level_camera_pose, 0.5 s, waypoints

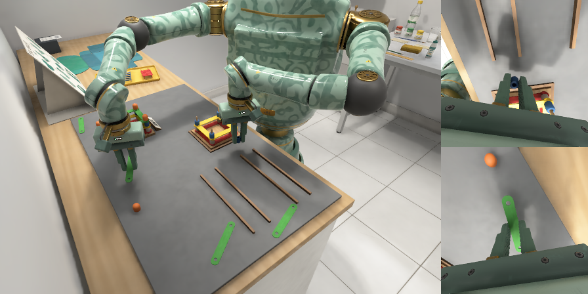R -257 481 525, 0 100 0, -98 0 -19, 17. L 45 495 654, -1 100 0, -97 -1 -23, 15. Base. Camera 550, -1 63 78, 100 2 0
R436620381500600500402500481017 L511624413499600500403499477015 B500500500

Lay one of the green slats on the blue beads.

R456607392500600500402500481010 L518610414500600500402500481009
